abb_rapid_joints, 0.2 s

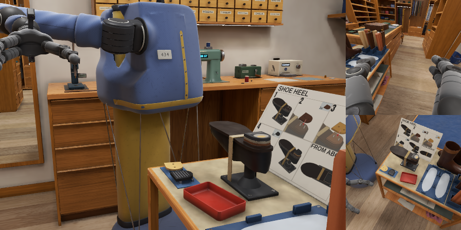R joints 74 127 -78 139 -11 -19 -170, 533 -677 382, 95 -14 -27, -14 -99 2, 143, tips 0 -84 177, 15 82 179, -15 82 179. Torso joints 602. Camera 1324 -863 416, -79 57 -22, 59 81 0
MoveAbsJ [74.0,126.9,-77.8,138.7,-11.1,-19.2,-169.8], vmax, fine, tool0;
g_MoveTo 143.3;
Set_thumb [0.0,-83.9,177.2];
Set_index [15.2,81.9,178.7];
Set_middle [-15.2,81.9,178.7];
Set_torso [601.7];

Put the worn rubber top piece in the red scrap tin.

MoveAbsJ [71.1,122.3,-74.4,139.4,-15.3,-21.2,-163.7], vmax, fine, tool0;
g_MoveTo 127.9;
Set_thumb [0.0,-74.9,176.2];
Set_index [15.2,71.9,177.7];
Set_middle [-15.2,71.9,177.7];
